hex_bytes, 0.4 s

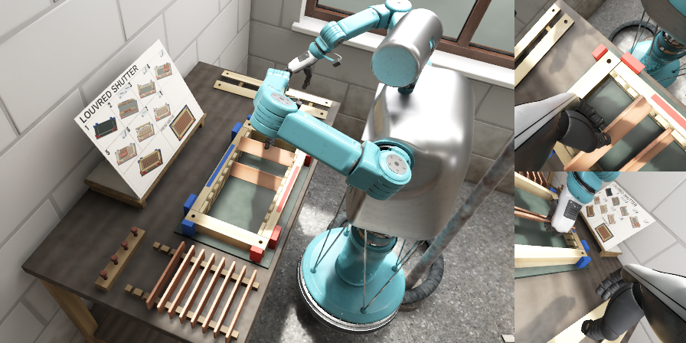R 202 917 1198, 0 100 0, -99 0 -15, 49, tips 15 14 124, 21 79 126, 4 79 125. L 100 962 935, -26 70 -66, -26 -71 -65, 2, tips 14 -40 125, 20 -56 125, 4 -57 125. Base. Camera 1040, 5 76 65, 100 -7 0

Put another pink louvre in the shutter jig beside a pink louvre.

8008008008008008007AE8008008008008008008008008008048388968627C781AFFF800800800800800800800800800800800800
